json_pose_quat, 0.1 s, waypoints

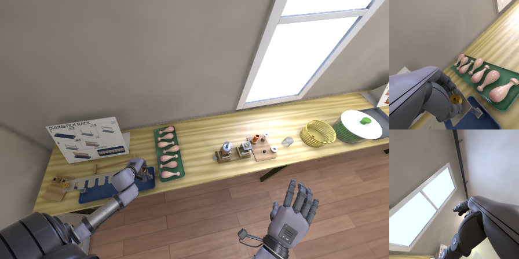R 447 -165 519, 89 -5 -45, 46 1 89, 96, tips 15 -12 123, 26 105 124, 5 106 125, -16 106 122, -40 102 103. L 275 431 197, -1 0 -100, -83 -56 1, 18, tips 15 -31 124, 22 -64 125, 5 -64 125, -12 -41 57, -27 -39 53. Base. Camera 218 38 1043, 45 30 -84, 55 -83 0
{"right": {"position": [0.447, -0.165, 0.519], "rotation": [0.385, 0.610, 0.596, 0.353], "gripper": 0.096, "thumb": [0.015, -0.012, 0.123], "index": [0.026, 0.105, 0.124], "middle": [0.005, 0.106, 0.125], "ring": [-0.016, 0.106, 0.122], "little": [-0.040, 0.102, 0.103]}, "left": {"position": [0.275, 0.431, 0.197], "rotation": [0.001, 0.884, -0.468, -0.004], "gripper": 0.018, "thumb": [0.015, -0.031, 0.124], "index": [0.022, -0.064, 0.125], "middle": [0.005, -0.064, 0.125], "ring": [-0.012, -0.041, 0.057], "little": [-0.027, -0.039, 0.053]}, "base": [0.000, 0.000, 0.000]}

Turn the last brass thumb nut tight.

{"right": {"rotation": [0.385, 0.611, 0.595, 0.353]}, "left": {"position": [0.275, 0.432, 0.198], "rotation": [0.002, 0.761, -0.648, 0.000], "gripper": 0.004, "thumb": [0.018, -0.061, 0.111], "index": [0.021, -0.048, 0.119], "middle": [0.005, -0.049, 0.118], "ring": [-0.012, -0.042, 0.056], "little": [-0.027, -0.040, 0.051]}}
